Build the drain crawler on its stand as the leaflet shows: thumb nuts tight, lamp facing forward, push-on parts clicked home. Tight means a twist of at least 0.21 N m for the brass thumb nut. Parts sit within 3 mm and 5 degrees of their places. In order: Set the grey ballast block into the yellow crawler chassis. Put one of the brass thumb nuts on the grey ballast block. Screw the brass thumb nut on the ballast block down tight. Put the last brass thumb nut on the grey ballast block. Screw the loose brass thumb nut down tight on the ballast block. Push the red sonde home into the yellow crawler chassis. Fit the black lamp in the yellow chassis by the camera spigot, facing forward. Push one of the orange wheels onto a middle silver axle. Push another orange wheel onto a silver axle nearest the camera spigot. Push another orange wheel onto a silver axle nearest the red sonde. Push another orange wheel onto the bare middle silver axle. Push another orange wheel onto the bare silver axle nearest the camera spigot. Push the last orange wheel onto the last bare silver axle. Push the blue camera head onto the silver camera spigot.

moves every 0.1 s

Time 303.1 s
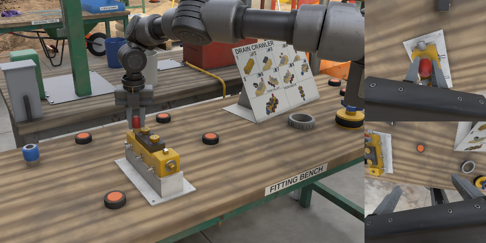C525 R538553538500600500560500580110e608472544 L464627511500600500600500500025e508538471

hold
hold
L498501501
L498499501
hold
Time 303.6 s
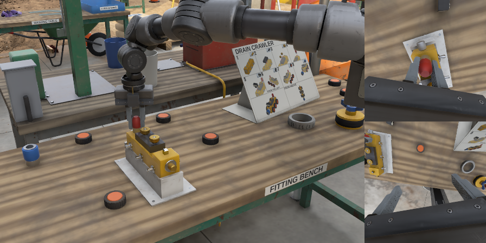C525 R538552538500600500560500580110e608472544 L464627511500600500600500500025e508538471

hold
hold
L500500500
hold
hold
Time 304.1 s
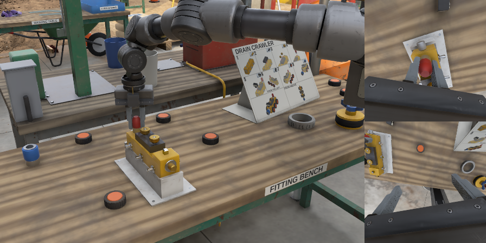C525 R538553538500600500560500580110e608472544 L464627511500600500600500500025e507538471

hold
hold
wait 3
L500500500500500500515
hold
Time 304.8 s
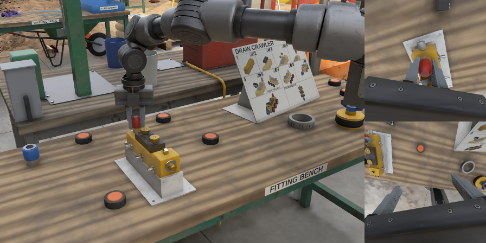C525 R538553538500600500560500580110e608472544 L464627511500600500600500500025e507538471

hold
hold
L500499500
L499495500
